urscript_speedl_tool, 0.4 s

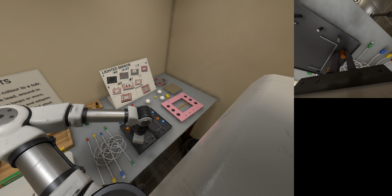R -54 533 266, -19 98 3, -10 1 -100, 19. Base. Head -38 40. Camera 574, 0 65 76, 100 0 0

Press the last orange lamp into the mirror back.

speedl(in_tool([0.000, 0.000, -0.008, 0.00, 0.00, 0.00]), a=5)
rq_move(195)
set_base([0.000, 0.000, 0.000])
set_head([0.00, 0.00])
